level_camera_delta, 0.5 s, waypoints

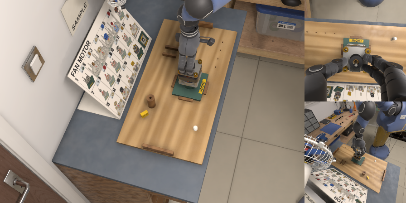R 29 1161 818, 0 100 0, -31 0 -95, 39, tips 0 -32 177, 15 30 178, -15 30 178. Base. Camera 1330, -9 87 49, 100 10 0

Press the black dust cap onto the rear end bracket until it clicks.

R499483500500500500501t500500500i500500500m500500500
